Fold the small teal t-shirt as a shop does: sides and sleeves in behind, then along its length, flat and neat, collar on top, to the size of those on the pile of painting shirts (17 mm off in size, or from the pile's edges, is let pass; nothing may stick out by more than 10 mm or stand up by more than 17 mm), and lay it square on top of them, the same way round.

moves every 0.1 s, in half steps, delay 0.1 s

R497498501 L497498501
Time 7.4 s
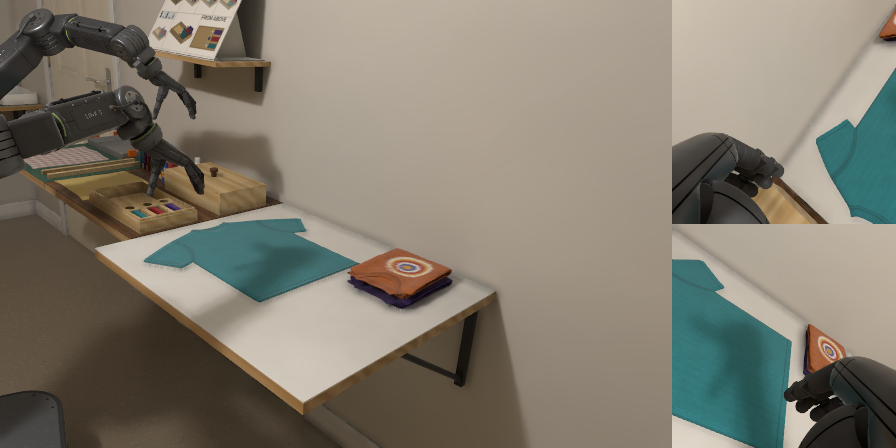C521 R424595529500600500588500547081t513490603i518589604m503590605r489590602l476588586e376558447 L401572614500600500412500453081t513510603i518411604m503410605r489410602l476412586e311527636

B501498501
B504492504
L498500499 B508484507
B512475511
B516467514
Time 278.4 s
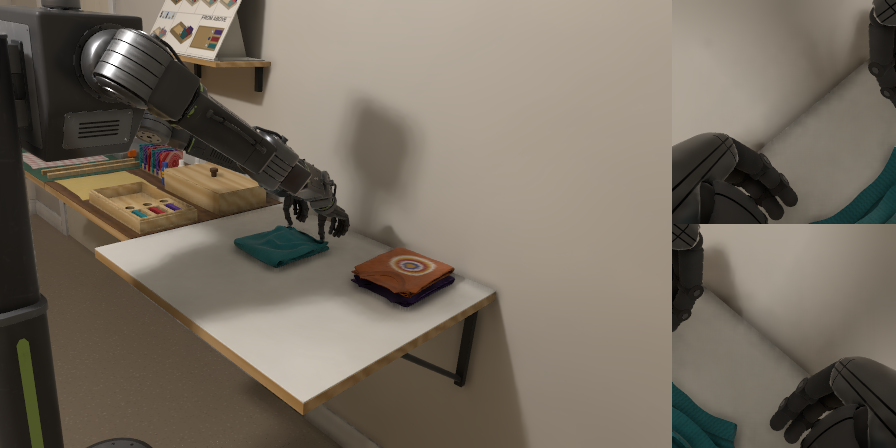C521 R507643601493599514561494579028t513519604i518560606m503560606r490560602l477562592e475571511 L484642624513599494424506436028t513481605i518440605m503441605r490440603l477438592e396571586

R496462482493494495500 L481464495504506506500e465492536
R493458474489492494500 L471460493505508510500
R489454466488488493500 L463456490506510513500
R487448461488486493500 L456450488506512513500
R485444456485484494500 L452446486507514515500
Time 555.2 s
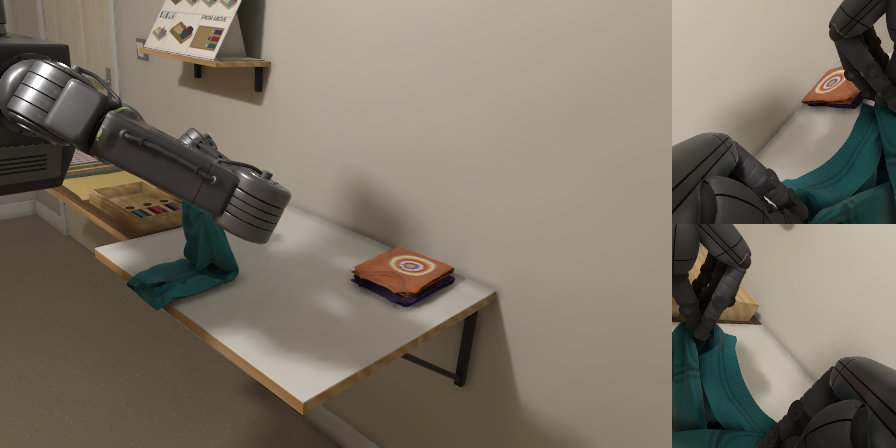C521 R442606537497597524533478592000t510545601i519534603m500546609r489538602l477540592e476571440 L421606560524597498410522463000t512458602i520453607m503459605r489462602l477460591e322573588

R470548467521500491500 L467548468510502480500e455530472
R468546466521498491500 L467546468510500478500
R468546465521498491500 L468546466510500478500
R467544464521498489500 L466544466510500478500
R468544465521500489500 L466544466512500479500
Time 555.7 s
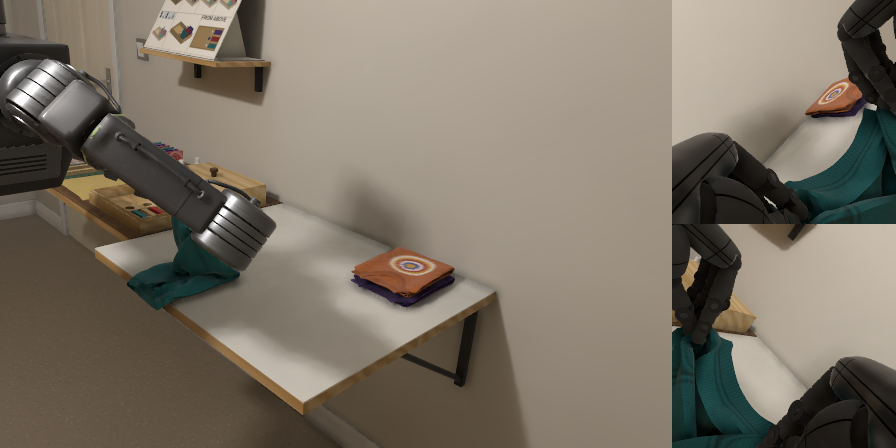C521 R437615532503593537531464588000t510545601i519535603m500546609r489538602l477540592e471578432 L415615555537593504413536466000t512458602i520453607m502459605r489462602l477460591e312580582

R468544465521500489500 L466542466512500479500
R468542466523500490500 L468542466512500479500
R468540466523500490500 L467540468512500479500
R468540466523500490500 L469540469510500478500
R470538467521500489500 L469540469510500478500
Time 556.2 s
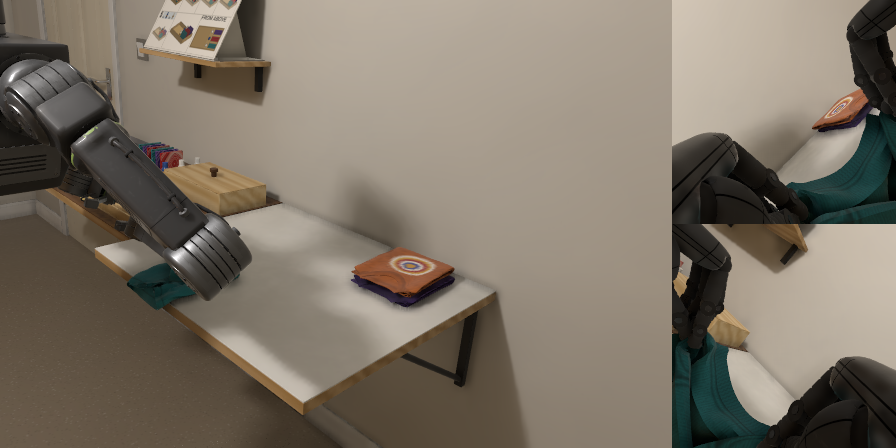C521 R431623526509586550528450582000t510545601i519535603m500546609r489538602l477540592e464585423 L410623549550586511419550469000t512457602i520453607m502458605r489462602l477460591e304586574

R471538470521502491500e467524475 L471540470510498478500e472522462
R473538470521502491500e469522480 L471538470512498481500e475522463
R475536471521502491500 L472536472512498481500e481520465
R474536473519502490500 L474534473512498481500
R475532476519502490500 L476532474509498482500
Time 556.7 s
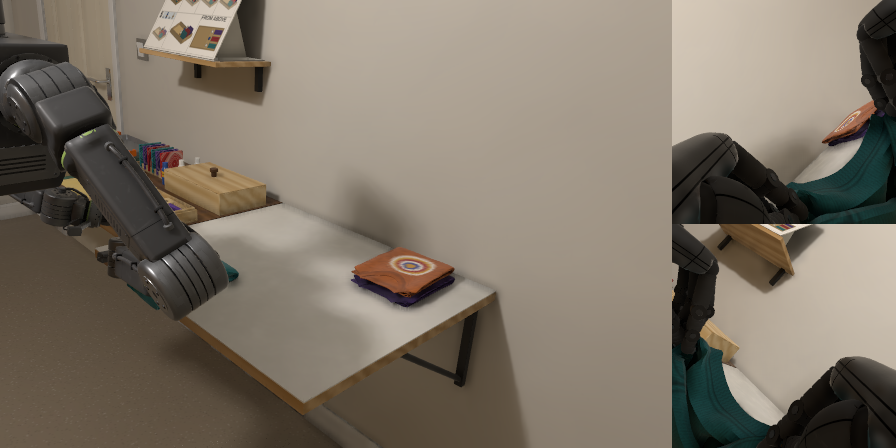C521 R426631520515577562525437573000t510545601i519535603m500546609r489538602l477540592e457589418 L405631544561578517427563472000t512457602i520453607m502458605r489462602l477460591e298591566

R477532476516502491500 L477532476509498482500
R479530477515502493500 L479530477508498484500
R480528480514502492500 L480526480508498486500
R481524482514502492500 L484524481508498486500
R485522484511502493500 L485522484507498488500
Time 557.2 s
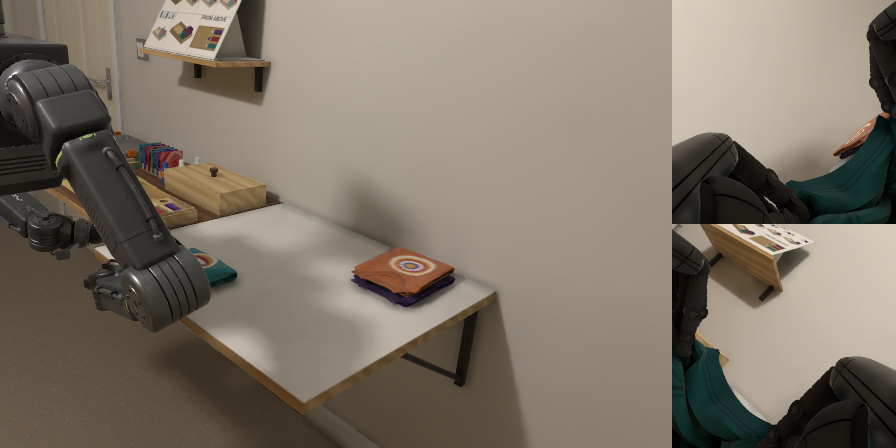C521 R422637516520569570522428565000t510545601i519535603m500546609r489538602l477540592e452593416 L401637540569569523436572476000t512457602i520453607m502458605r489462602l477460591e296594560

R486518486510502495500 L486518486506498489500
R489512489 L491512490
L494506493
hold
hold
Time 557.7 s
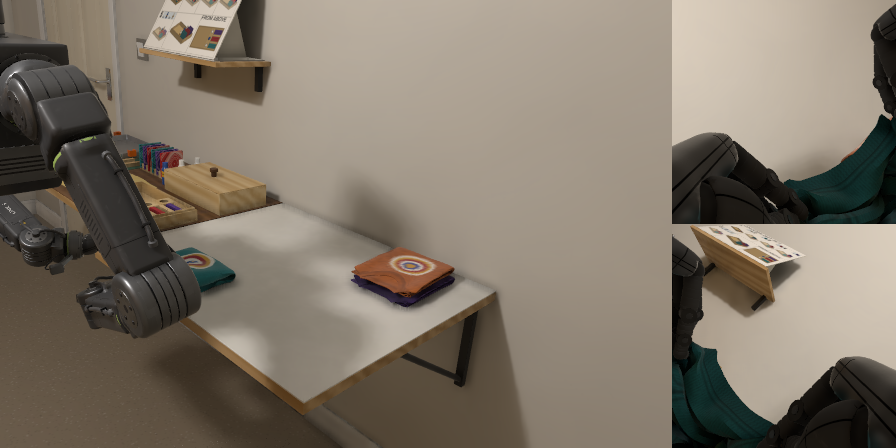C521 R420640514523564573520423561000t510545601i519535603m500546609r489538602l477540592e449596416 L398640537573564526440577478000t512457602i520453607m502458605r489462602l477460591e296596558

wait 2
R497502497503500499500 L497502497501500498500
R494506493503502497500 L494506493501500496500
R491512490505502498500 L491512490504498495500
R487514489506502496500 L487516489504498495500
R486518486508502497500 L486518486505498493500
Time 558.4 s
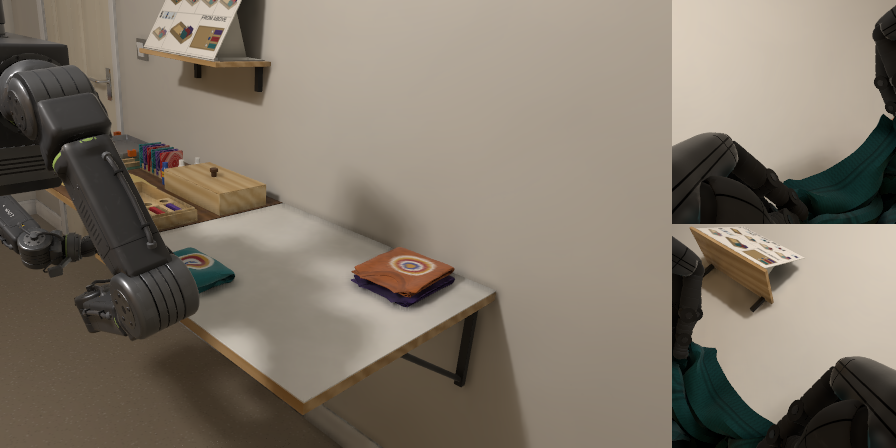C521 R420641513524563574520422559000t510545601i519535603m500546609r489538602l477540592e448596416 L398641537573562527442578478000t512457602i520453607m502458605r489462602l477460591e296597557

R485518484508502497500 L484518485505498493500
R485520484508502497500 L485520484505498491500
R483520483508502495500 L483518483505498491500
R483518483 L484518481504500491500
R485516484508500497500 L485516484503500493500
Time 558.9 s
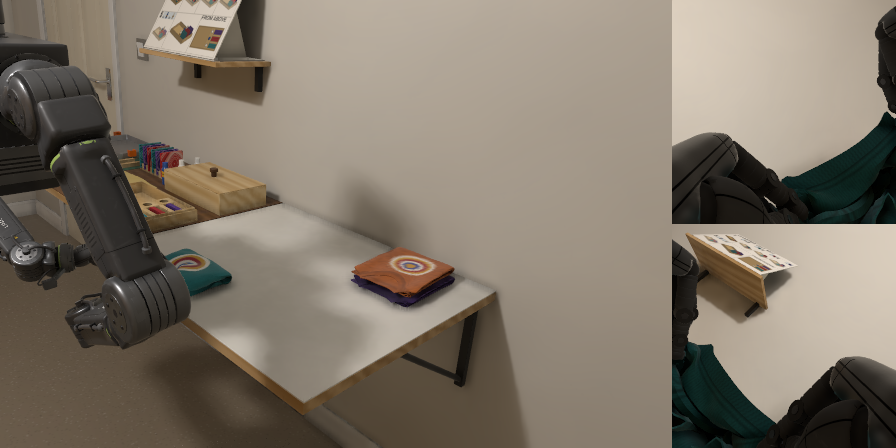C521 R417644511527558577518418555000t510545601i519535603m500546609r489538602l477540592e445599417 L395644534576558530446582480000t512457602i520453607m502458605r489462602l477460591e297599554

R486514486506500496500 L486514486502500494500
R489510489 L490510488504500495500
R492508493503500497500 L492508493
hold
hold
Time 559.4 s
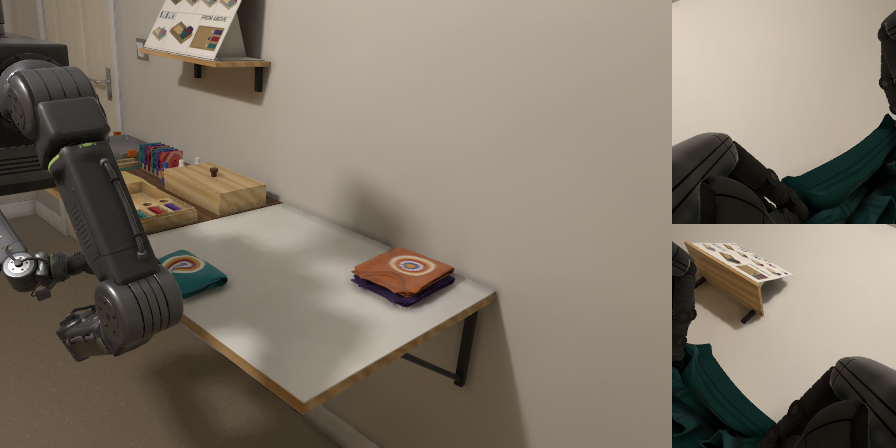C521 R415647508528554579517416552000t510545601i519535603m500546609r489538602l477540592e442600417 L393647532578554531449584482000t512457602i520453607m502458605r489462602l477460591e297600552

hold
hold
hold
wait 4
R499502497 L499500497i495529485
R499504497t503503498i498499499m503492494r500504501l498504501e493502495 L499502497t504479487i496522490m502506496r500495501l499496501
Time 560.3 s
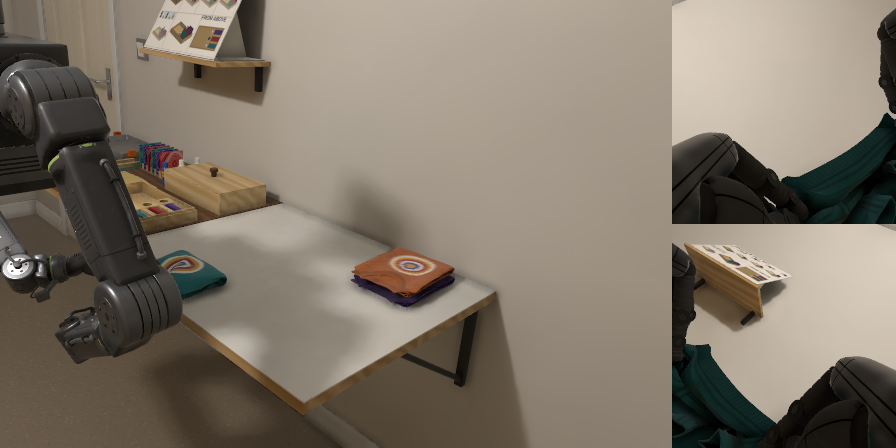C521 R414647508528554579516416551000t510545601i519535603m500546609r489538602l477540592e442601417 L393647531578554531449584482000t512457602i520453607m502458605r489462602l477460591e297600551

R497506497t503488502i499511502m503502496r499513501l498510501e488502491 L497506497t502501499i498505497m501494499r499487502l498488502
R495508496t502477503i500521502m503512498r500515500l500518500e485504490 L495508496t500520503i499491499m501485501r500481501l500483501
R495508496t502473504i501521503m502512498r500515500l501514499e485504490 L495508496t500525503i498487499m500483501r501487500l501485500
R496508494t504471504m502510497r501510500l501508499e485504490 L496508494t500526503i497489498m500487500r501493499
R495508496t502489502i500508501m501503499l501505499e488502493 L496508494t500511501i499495499m500496500r500496499l501495499
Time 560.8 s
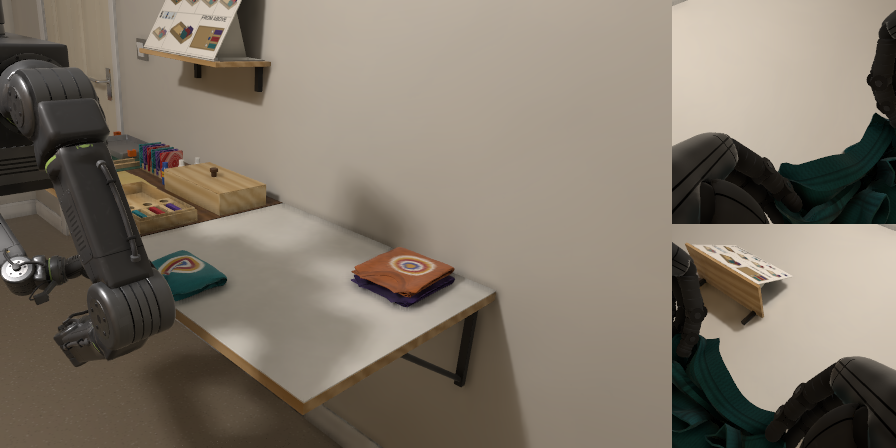C521 R414648507528554579516416551018t512525604i518553605m503557606r489555602l476557592e440601416 L392648531578554531449584482020t513475604i518443606m503442606r489444603l476442593e297601551

R497506497t500498501e491502496 L497508497t500502500
R497504497t499503500 L497506497t500498500i500501500m500501500r500498500
Lt500498500i500501500m500501499
Li500501500
hold
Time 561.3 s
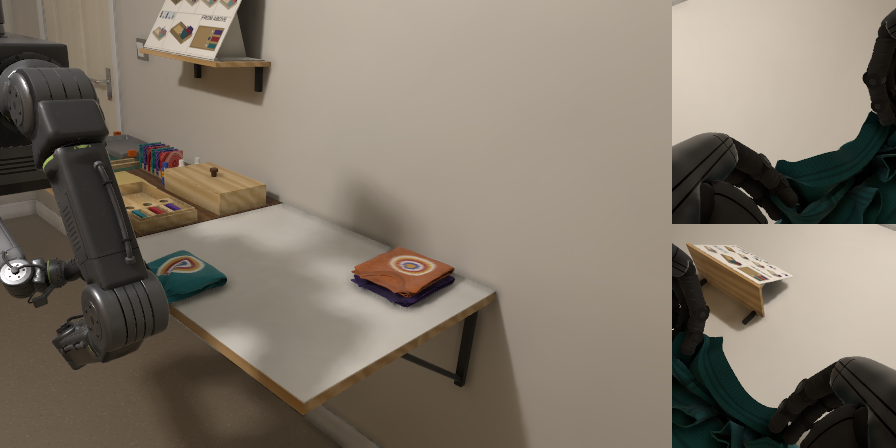C521 R413649507528554579516416551026t512520604i518558606m503559606r489559602l477561591e439602415 L392649530578554531449584482027t513481605i518441605m503441605r489441602l477439592e298601550

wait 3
R498500499 L498498499
R494498493497498501500 L493496495497500501500
R490494486497498503500 L486494491497502503500
R487492478494498504500 L480492486496502505500
R484488475492496503500 L477488483495504507500
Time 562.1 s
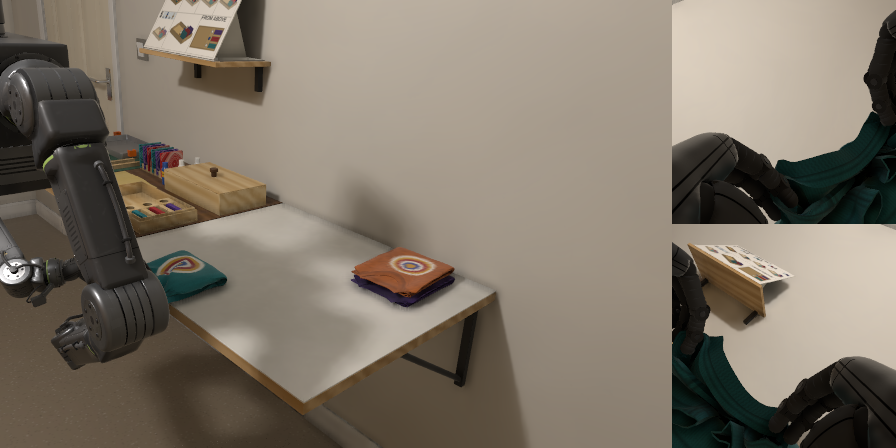C521 R413649506528555579516416552026t512520604i518558606m503559606r489559602l477561591e439601414 L391649530578554531449584481026t513480605i518441605m503441605r489441602l477439592e297601550

R483486472490496505500 L473486481494504511500m500500501
R483482472489496507500 L472482483493504512500
R486476475486496508500 L473476486492504514500
R493470478482494508500 L478470490491506518500
R499464485479494511500 L484462496488506521500
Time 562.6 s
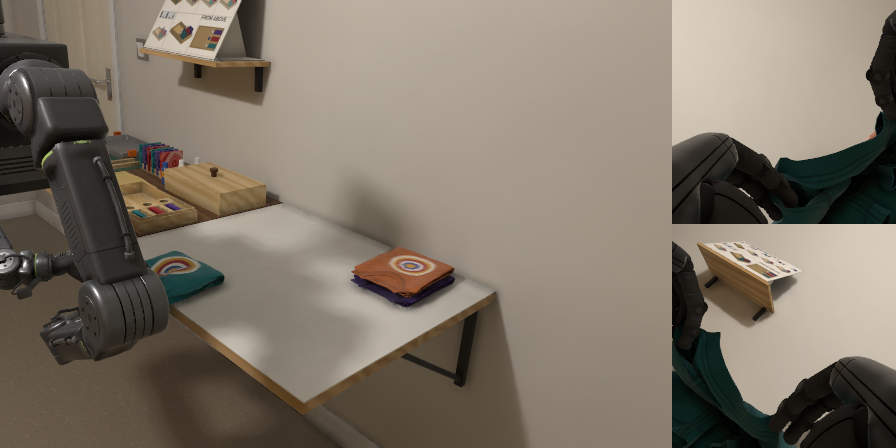C521 R410646501524561576518421558026t512520604i518558606m503559606r490559602l477561591e440598410 L386647526575561526443579480027t513480605i518441605m503441606r489441602l477439592e292597552

R508458495474494512500 L490456503486506525500
R516452504471494515500 L496450511485506529500
R522448510468494516500 L502448518484506530500i500500501
R528446517468494516500 L510446523484508532500
R531446520466492517500 L515448527483508534500
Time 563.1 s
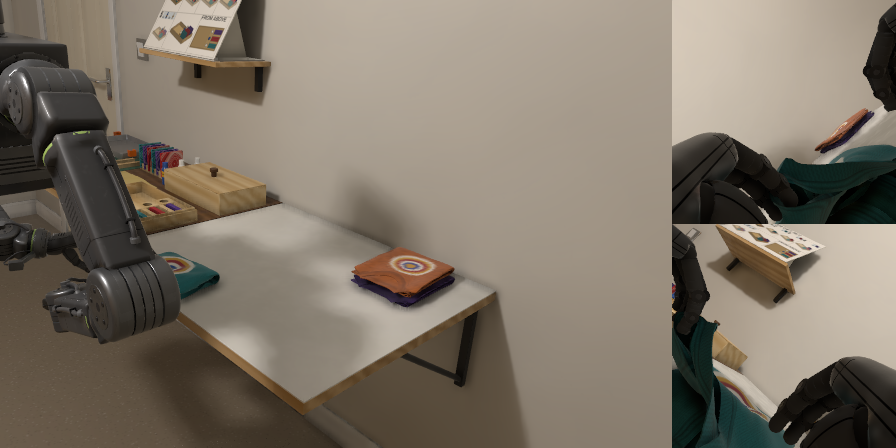C521 R411639500516575564522434572026t512520604i518558606m503559606r489559602l477561591e446590404 L383639527564575518429566475027t513480605i518441605m503441606r489441602l477439592e286589557

R534450523466492517500 L520450531483508534500
R537454527465492514500 L523456534483508534500i500500499
R536460529465492514500 L526460538483508534500
R538466529465492514500 L528466538483508534500
R537472531467492515500 L530472539485506535500
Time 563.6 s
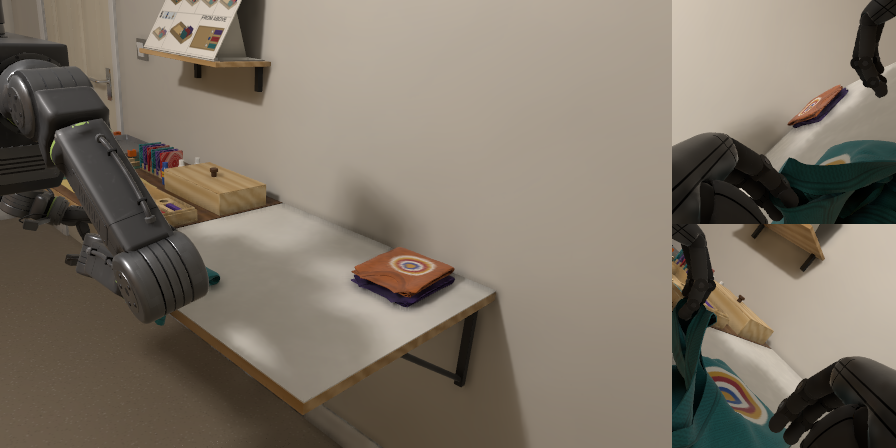C521 R418631504505589545524455586026t512520604i518558606m503559606r489559602l477561591e455583406 L387631533545589506415545473026t513480605i518441605m503441606r489441602l477439592e287582566

R539476532467494515500 L532478540485506533500
R539480532467494513500 L532482540485506533500
R539484532467494513500 L532484540486506531500e556476551
R537488533468496511500 L532486540486506531500
R537490533470496510500 L532490540489504530500
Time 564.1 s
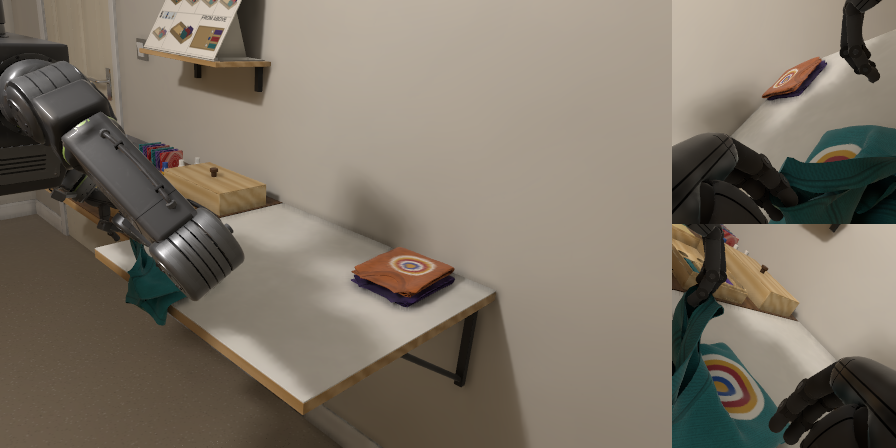C521 R426627509494597524523478595026t512520604i518558606m503559606r489559602l477561591e465578414 L393627541524597495406522473027t513480605i518441605m503441606r489441602l477439592e296578576

R535492532470496510500e536480558 L531492537489504528500
R536494530473496509500e533480555 L529494537490504526500
R534494530475498510500 L528494534491502524500
R532496529478498509500 L527496531492502522500
R529496526478498507500 L525496531492502521500
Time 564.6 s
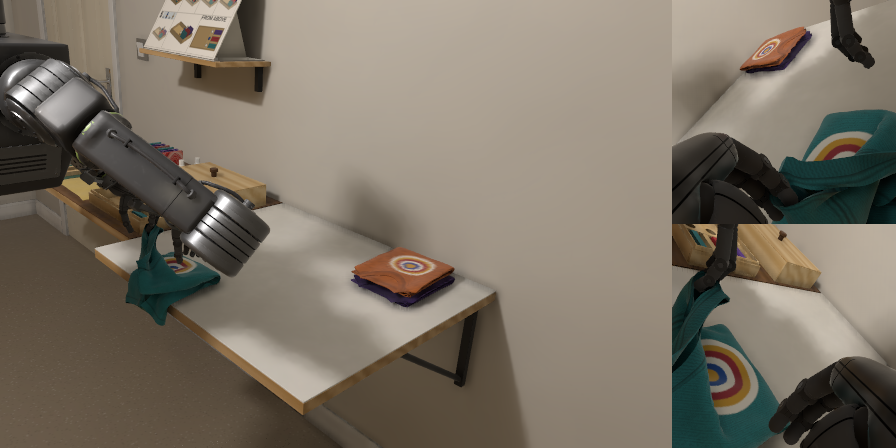C521 R433626515487599505522498598026t512520604i518558606m503559606r489559602l477561591e471575425 L398626549506599487403502475027t513480605i518441605m503441606r489441602l477439592e306574583

R525496524481498506500 L522498526493502519500
R522498521483498504500 L519498524494502517500
R519498518485498505500 L516498519494500515500
R513498511 L510498512
L506498507
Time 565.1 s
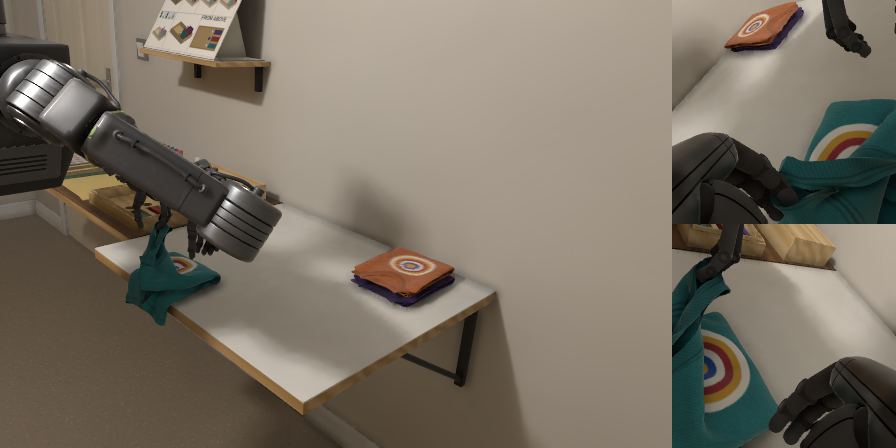C521 R438625520483598492520512597026t512520604i518558606m503559606r489559602l477561591e474573433 L402625554493598482404489476027t513480605i518441605m503441606r489441602l477439592e314573586

hold
hold
hold
hold
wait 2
R496498494503500499500 L494498493501500496500
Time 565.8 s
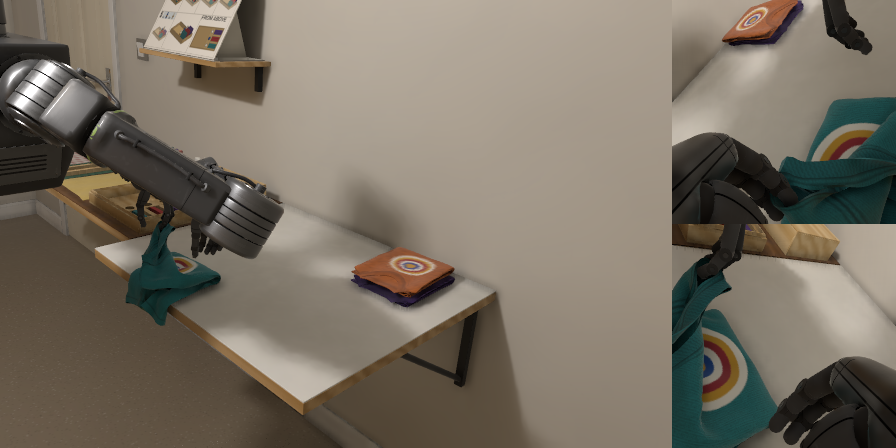C521 R439625521482598490520514597026t512520604i518558606m503559606r489559602l477561591e475573434 L403625555491598482404486476027t513480605i518441605m503441606r489441602l477439592e315573587

R492498488507500498500 L492500488502500494500
R488498481512500496500 L487500482504500491500
R485498477515500495500 L485502477504500489500
R483500472515500495500 L482504474505500487500
R481500471517500494500 L481504471506500485500
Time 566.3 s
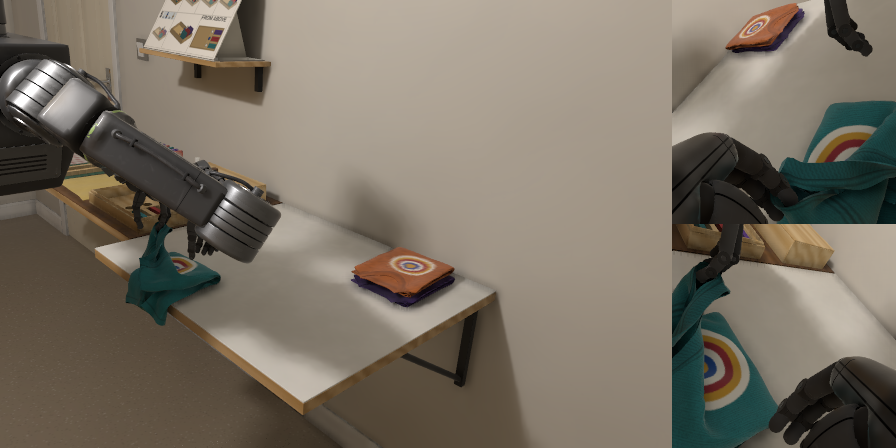C521 R437625518484599495520508598026t512520604i518558606m503559606r489559602l477561591e474573431 L402625552495599483403491475027t513480605i518441605m503441606r489441602l477439592e313573586

R480502467517500494500 L480504469506498483500
R477502466520500493500 L479504466507498481500
R475502463522500493500 L477506466507498481500
R474502462524500494500 L475508465508498479500
R472504460524500494500 L475510463508500478500
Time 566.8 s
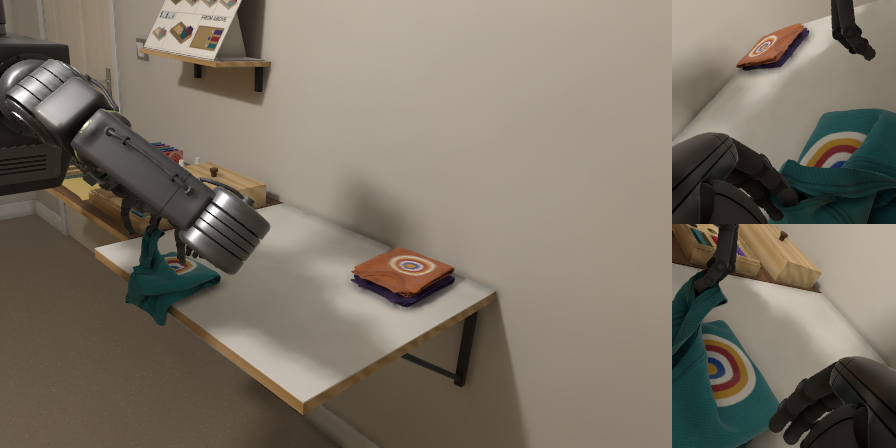C521 R433626512489599508520494598026t512520604i518558606m503559606r489559602l477561591e471573422 L398627547507599488403503474027t513480605i518441605m503441606r489441602l477439592e307576583

R471506459524500492500 L475512463509500476500
R469508458524500492500 L476514461509498476500
R469510458524500492500 L474516462510498474500
R468512460524502492500 L474518462510498474500
R468514460524502492500 L475520463511498472500e460516464
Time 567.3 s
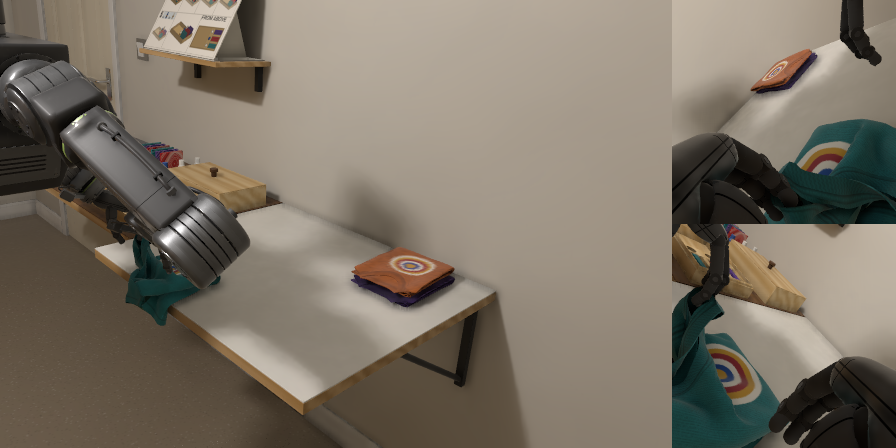C521 R428627505494597524520477595026t512520604i518558606m503559606r489559602l477561591e466573411 L394629540523597494406521474027t513480605i518441605m503441606r489441602l477439592e299580577

R469518463524502492500 L477522466511498472500
R469520463524500492500e472502466 L477524466510500474500
R468522466524500492500 L475526469510500474500
R469522469524502492500 L477528470509500476500
R470524472522502491500 L478528473508500478500
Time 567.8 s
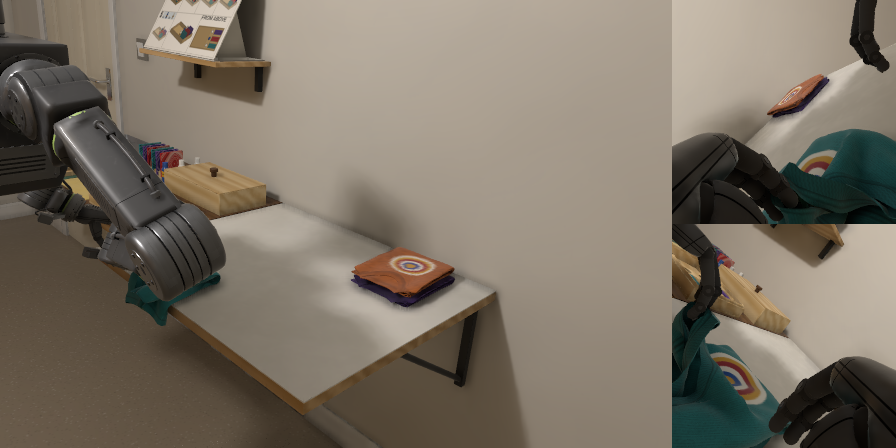C521 R423630499499592540520461590026t512520604i518558606m503559606r489559602l477561591e460573403 L390634534540592501411539475027t513480605i518441605m503441606r489441602l477439592e292583569

R473524475522502493500 L479528475508500478500
R474526477520502493500 L479526477508500479500
R475526480517500494500 L480526480509500482500
R478524483515500493500 L482524480508500486500
R480522486515500495500 L485522484505500487500
